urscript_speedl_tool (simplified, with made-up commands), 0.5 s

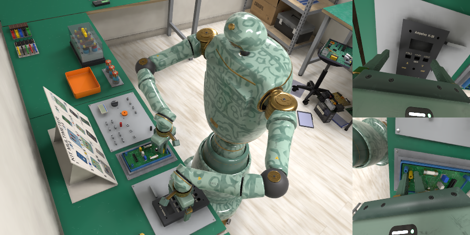R 26 1101 818, 0 100 0, -64 0 -77, 16. L 97 1098 549, 0 100 0, -48 0 88, 110. Base. Camera 1953, 6 73 68, 100 -8 0

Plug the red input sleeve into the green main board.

right: speedl(in_tool([-0.059, 0.002, -0.089, 0.00, 0.00, 0.09]), a=5)
right: rq_move(219)
left: speedl(in_tool([0.000, 0.000, 0.000, 0.00, 0.00, 0.00]), a=5)
left: rq_move(0)
set_base([0.000, 0.000, 0.000])
